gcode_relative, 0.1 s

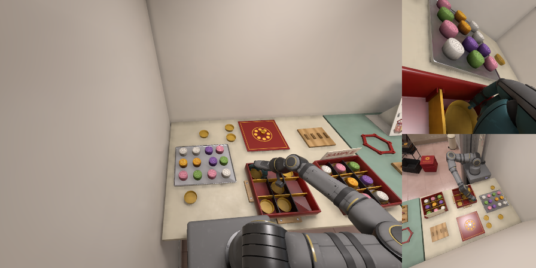R 385 -148 22, 1 2 -100, 72 70 2, 35, tips 13 7 104, 13 72 105, 5 37 59. Base. Head -5 48. Camera 18 151 732, 67 -5 -74, -8 -100 0

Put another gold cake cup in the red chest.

G91 G1 X0.7 Y-0.1 Z1.0 A0.0 B0.0 C0.0 S31.2
M100 (thumb) 0.0 -1.8 0.0
M100 (index) -0.3 1.3 -0.1
